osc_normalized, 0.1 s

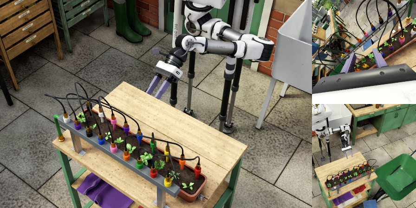R 799 36 1167, 80 -21 -56, -47 -81 -36, 50. Base. Camera 1743 504 2199, -63 -30 -72, -43 90 -1

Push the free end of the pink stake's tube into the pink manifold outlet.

[-0.107, 0.025, 0.021, -0.147, 0.023, 0.123, 0.08, 0.000, 0.000, 0.000]
